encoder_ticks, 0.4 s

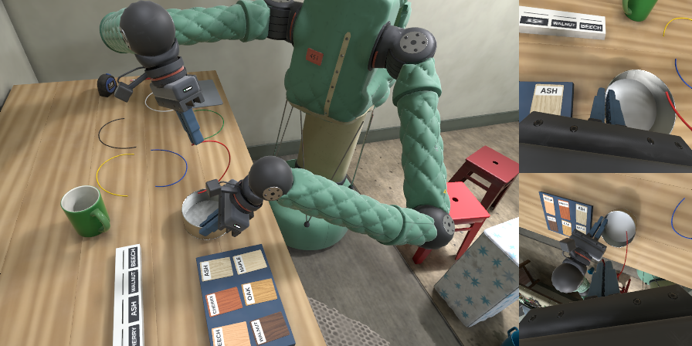R joints 92 30 -70 92 -76 91 80, 810 -8 1041, -3 39 -92, -27 -89 -36, 2. L joints 55 30 -44 102 -117 78 0, 865 50 843, 38 -52 -76, -80 -60 0, 5. Torso joints 489. Camera 1189 360 1445, -63 -36 -69, -54 84 6
3090,2394,1249,3097,1178,3079,2955,2,2672,2391,1545,3213,713,2940,2043,5,489

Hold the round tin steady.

3084,2365,1252,3049,1166,3063,2900,3,2672,2391,1544,3214,711,2939,2043,4,489
